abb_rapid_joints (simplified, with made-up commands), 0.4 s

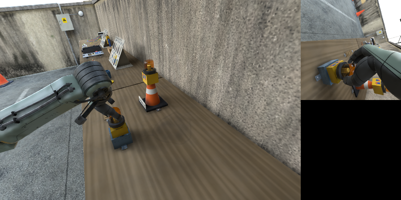R joints -9 26 81 44 -99 -113, 623 235 151, 37 23 -90, -57 82 -2, 50, tips 19 19 149, 31 87 150, 8 88 150, -13 51 67. Torso joints 793. Base. Camera 699 -263 503, 14 83 -53, 97 -22 -9
MoveAbsJ [-9.5,26.4,81.3,43.5,-99.5,-113.3], v10, fine, tool0;
g_MoveTo 49.8;
Set_thumb [19.4,18.8,149.1];
Set_index [30.6,87.5,149.8];
Set_middle [8.1,88.1,150.2];
Set_ring [-13.4,51.4,67.4];
Set_torso [793.1];
Set_base [0.0,0.0,0.0];

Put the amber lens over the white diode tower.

MoveAbsJ [-10.1,29.1,78.2,42.5,-102.4,-113.7], v40, fine, tool0;
g_MoveTo 60.8;
Set_thumb [19.8,13.1,149.1];
Set_index [30.6,95.7,149.8];
Set_middle [8.2,96.3,150.2];
Set_ring [-13.4,50.4,70.9];
Set_base [0.1,0.0,0.0];
